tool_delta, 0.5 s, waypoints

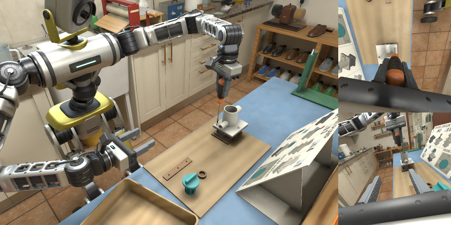R -86 505 549, 73 6 68, 69 -1 -73, 65. L 190 462 751, 0 100 1, -45 -1 89, 29. Base. Camera 1494, -1 60 80, 100 1 0

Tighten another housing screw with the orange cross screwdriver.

R500500500500500500500 L501500508501500488490 B500500500
